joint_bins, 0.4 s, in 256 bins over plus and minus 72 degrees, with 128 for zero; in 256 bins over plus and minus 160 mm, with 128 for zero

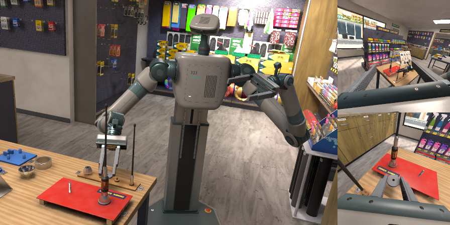R joints -6 40 10 126 -152 67 21, 577 -462 84, 79 -5 -61, -7 -100 0, 43. L joints 40 35 -8 142 -96 66 25, 480 75 443, 37 -92 -12, -87 -39 30, 128. Torso joints 770. Base. Camera 1639 -367 695, -95 12 -30, 10 99 8

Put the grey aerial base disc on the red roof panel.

136 135 132 109 138 122 122 67 128 128 128 128 128 128 128 255 128 128 128 128
